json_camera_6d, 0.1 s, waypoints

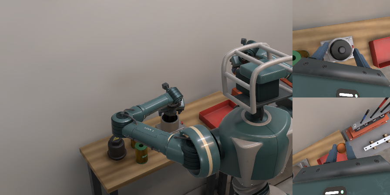R 448 -139 2109, -10 38 92, 97 -19 19, 26. L 110 71 2011, -4 37 93, 99 -10 8, 80. Base. Camera 1404, -3 -79 -61
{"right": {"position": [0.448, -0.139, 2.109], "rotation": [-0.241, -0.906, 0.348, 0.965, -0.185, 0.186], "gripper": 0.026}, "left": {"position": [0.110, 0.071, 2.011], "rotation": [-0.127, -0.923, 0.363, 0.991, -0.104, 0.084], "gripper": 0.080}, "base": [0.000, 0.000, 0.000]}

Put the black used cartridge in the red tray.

{"right": {"position": [0.448, -0.139, 2.108], "rotation": [-0.241, -0.906, 0.348, 0.965, -0.185, 0.186], "gripper": 0.000}, "left": {"position": [0.110, 0.073, 2.020], "rotation": [-0.132, -0.924, 0.359, 0.990, -0.108, 0.086], "gripper": 0.080}, "base": [0.000, 0.000, 0.000]}
